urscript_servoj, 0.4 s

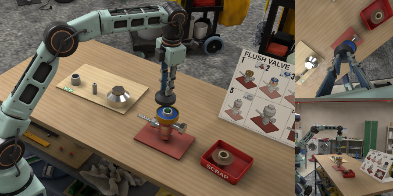R joints -7 36 -34 59 20 90 -11, 596 -106 243, 0 0 -100, -19 -98 0, 22. Torso joints 305. Base. Camera -177 -844 1038, 53 57 -62, 76 -65 5
servoj([-0.1288, 0.6337, -0.5978, 1.0320, 0.3434, 1.5671, -0.1845])
rq_move(214)
set_torso([0.305])
set_base([0.000, 0.000, 0.0000])

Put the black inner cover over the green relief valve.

servoj([-0.1139, 0.6405, -0.5987, 1.1182, 0.3406, 1.4794, -0.2011])
rq_move(229)
